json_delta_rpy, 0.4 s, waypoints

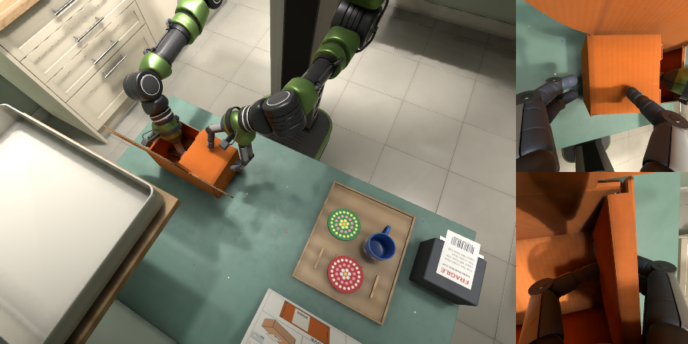R 572 -160 21, 27 -19 -94, -7 -98 18, 3, tips 0 -9 127, 12 11 129, -12 11 128. L 539 53 130, 37 -31 -87, -13 -95 28, 68, tips 0 43 143, 12 -42 144, -12 -42 144. Base. Camera 765 316 753, -33 -23 -91, -48 88 -5

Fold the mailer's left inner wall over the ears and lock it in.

{"right": {"position": {"x": -0.3, "y": -0.6, "z": -2.8}, "rotation": {"roll": -0.1, "pitch": 0.1, "yaw": 0.0}, "grip": 0.00, "thumb": {"thumb_x": 0.0, "thumb_y": 15.0, "thumb_z": -10.0}, "index": {"index_x": 0.0, "index_y": -17.2, "index_z": -11.6}, "middle": {"middle_x": 0.0, "middle_y": -10.0, "middle_z": -4.9}}, "left": {"position": {"x": 14.6, "y": -19.2, "z": -45.3}, "rotation": {"roll": 7.4, "pitch": 6.4, "yaw": 3.5}, "thumb": {"thumb_x": 0.0, "thumb_y": 0.8, "thumb_z": 0.1}, "index": {"index_x": 0.0, "index_y": -0.1, "index_z": -0.1}, "middle": {"middle_x": 0.0, "middle_y": -0.2, "middle_z": 0.2}}}
